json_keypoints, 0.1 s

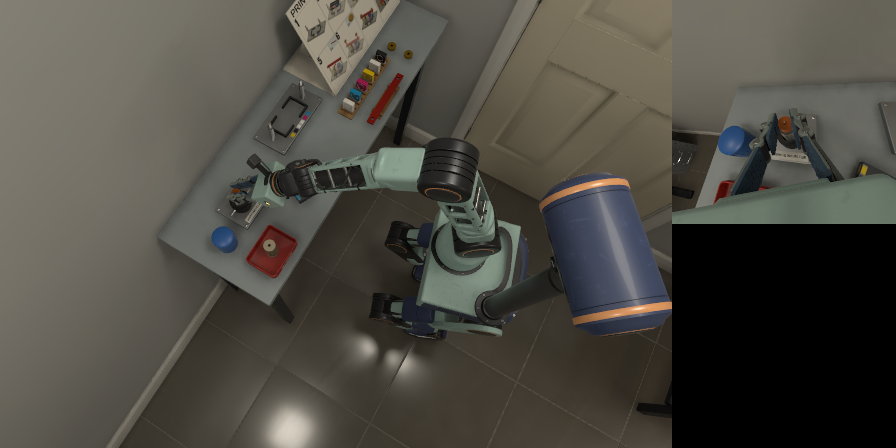R 636 25 107, 74 3 -67, 4 -100 -1, 21. Base. Camera 264 400 1252, 8 -30 -95, -96 -27 0
{"arm": {"points": [547.1, 20.5, 187.9, 634.8, 45.2, 107.1, 636.3, 3.8, 106.7]}, "base": [0.0, 0.0, 0.000]}

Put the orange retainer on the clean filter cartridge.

{"arm": {"points": [548.0, 20.7, 187.9, 635.3, 56.6, 107.2, 637.6, -7.0, 106.6]}, "base": [-0.1, -0.2, 0.000]}
